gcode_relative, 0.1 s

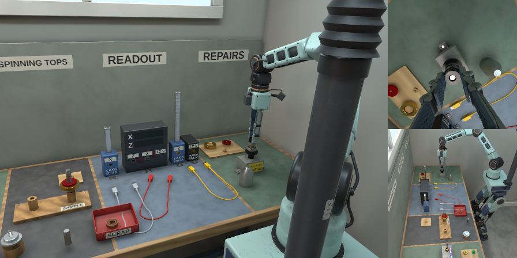R 551 -220 151, 1 0 -100, -95 30 0, 29. Base. Camera -348 456 621, 84 -39 -38, -41 -91 3

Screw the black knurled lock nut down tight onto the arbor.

G91 G1 X0.2 Y0.5 Z-0.1 A0.0 B0.0 C-11.8 S21.0
